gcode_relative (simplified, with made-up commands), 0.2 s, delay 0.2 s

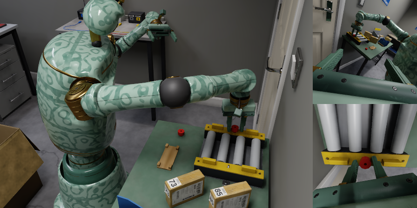R 652 -185 66, 0 1 -100, -100 8 0, 37. L 409 331 237, 25 -95 -17, -95 -28 17, 110. Base. Camera 358 -1017 760, 0 83 -56, 100 -3 -4

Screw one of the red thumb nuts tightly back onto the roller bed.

T1 G91 G1 X0.6 Y0.2 Z0.0 A0.0 B0.2 C24.3 S36.8
